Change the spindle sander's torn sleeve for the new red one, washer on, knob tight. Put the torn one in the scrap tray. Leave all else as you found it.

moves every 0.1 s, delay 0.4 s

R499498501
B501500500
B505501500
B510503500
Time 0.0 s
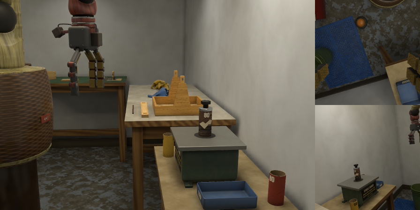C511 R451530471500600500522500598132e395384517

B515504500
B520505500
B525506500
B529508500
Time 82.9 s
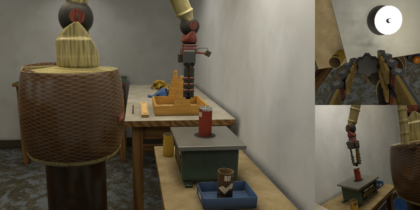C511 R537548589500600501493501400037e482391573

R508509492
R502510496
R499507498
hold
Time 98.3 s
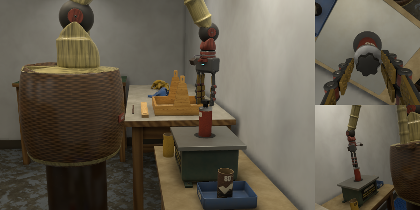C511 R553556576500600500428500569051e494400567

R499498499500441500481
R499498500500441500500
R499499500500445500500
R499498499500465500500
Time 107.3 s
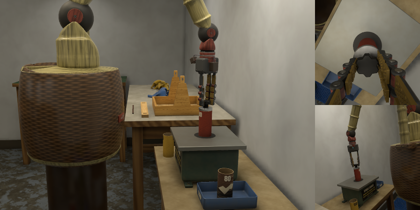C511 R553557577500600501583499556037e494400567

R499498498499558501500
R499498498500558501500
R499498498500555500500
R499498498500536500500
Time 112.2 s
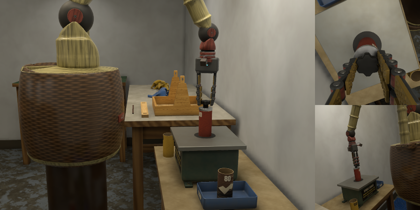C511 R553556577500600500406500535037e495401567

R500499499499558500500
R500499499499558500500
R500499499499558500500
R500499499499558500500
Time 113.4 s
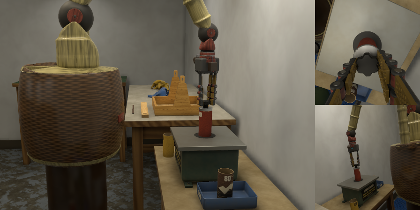C511 R553557577501600501592499538037e494400566

R500499499500527501500
R500499499500519501500
R500499499500518501500
R500499499500519501500
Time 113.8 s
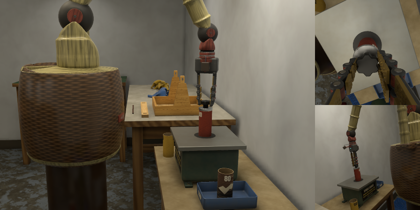C511 R553557577501600500593499463037e494400567

R500499499500520501500
R500499499500521501500
R500499499500520501500
R500499499501517501500
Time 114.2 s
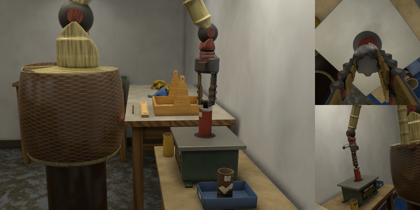C511 R553557577501600500580499440037e494400567

R499498499500497500500
hold
hold
hold
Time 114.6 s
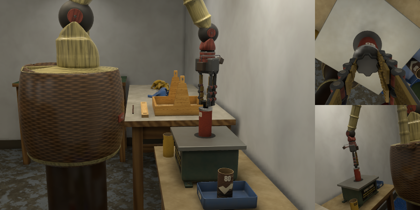C511 R553557577500600500564500423037e495401567

hold
R499498499500498499521
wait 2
R499498499500499500500
hold
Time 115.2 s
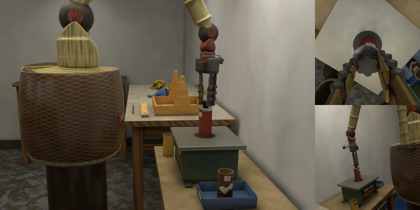C511 R553557577500600500566500425037e494400567

R498497499
R498489500
R498479500
R496465499
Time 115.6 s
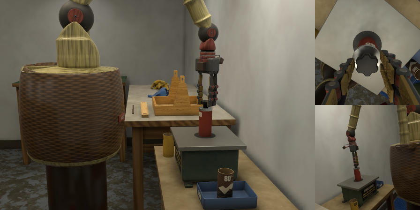C511 R553557576500600500567500426052e494400567

R491456497500500500540
R480455495500500500540
R466462493500500500540
R455473492501500500540
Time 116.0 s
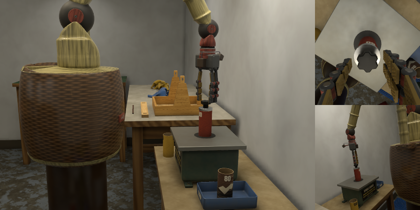C511 R553551577500600500567500426058e492398567

R450481491501500501540
R450487491500500501540
R455489491500500501540
R465492493500500501540
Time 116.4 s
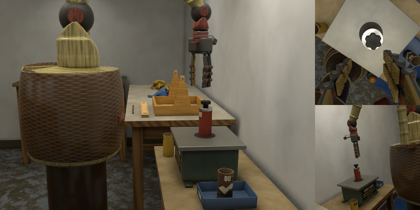C511 R543535575501600500567499426061e478386564

R477494495500500501540
R488496497500500501535
hold
hold
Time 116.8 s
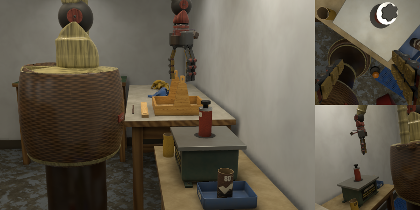C511 R524530572501600501567500426092e462378561

hold
hold
hold
hold
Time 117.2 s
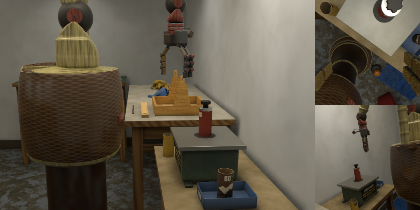C511 R520529571501600501567500426127e457377560

hold
hold
hold
hold
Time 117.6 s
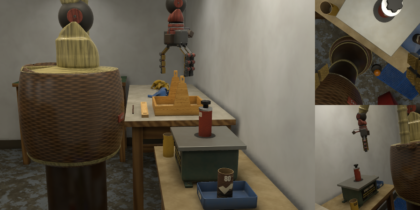C511 R520529571500600501567500426132e457377560

hold
hold
hold
hold
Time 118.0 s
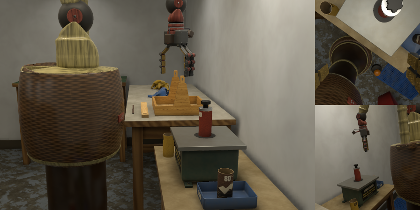C511 R520529571500600501567500426132e457377560

hold
hold
hold
hold
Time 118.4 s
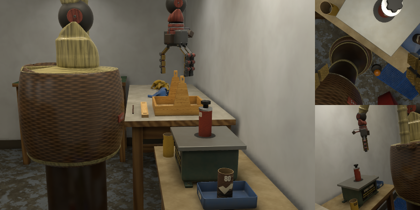C511 R520529571500600501567500426132e457377560

done
